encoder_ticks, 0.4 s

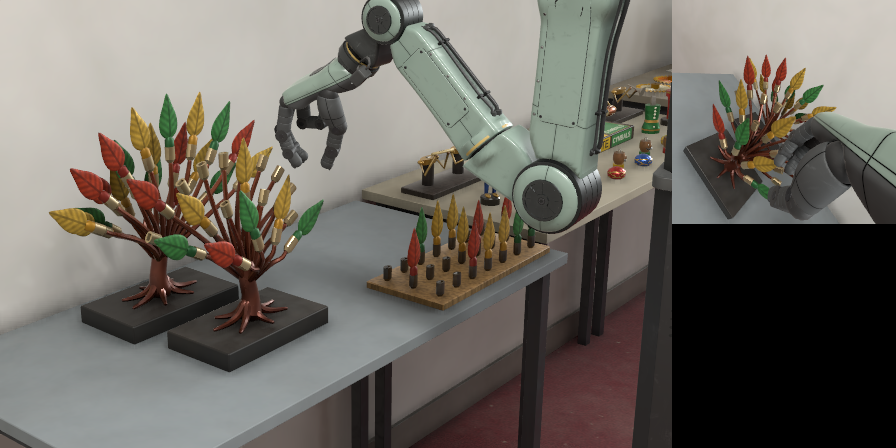R joints 6 -4 140 1 -95 -14, 490 -28 311, 6 -14 -99, 99 10 5, 27, tips 20 33 149, 31 79 150, 8 79 150, -14 49 79. Torso joints 751. Camera -335 1429 780, 45 -83 -33, -88 -47 -1
2111,2005,3636,2054,965,1893,27,20,33,149,31,79,150,8,79,150,-14,49,79,751

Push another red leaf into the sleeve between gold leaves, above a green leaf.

2301,1987,3575,2136,993,1803,27,20,33,149,31,79,150,8,79,150,-14,49,80,751
